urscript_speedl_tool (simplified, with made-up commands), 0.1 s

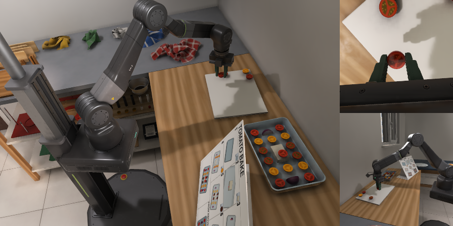R 156 849 1087, 0 100 0, 90 0 -45, 31. Base. Camera 938, -9 71 70, 99 13 0

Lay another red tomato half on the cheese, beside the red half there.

speedl(in_tool([-0.162, 0.158, -0.024, 0.01, -0.01, -0.12]), a=5)
rq_move(187)
set_base([0.000, 0.000, 0.00])
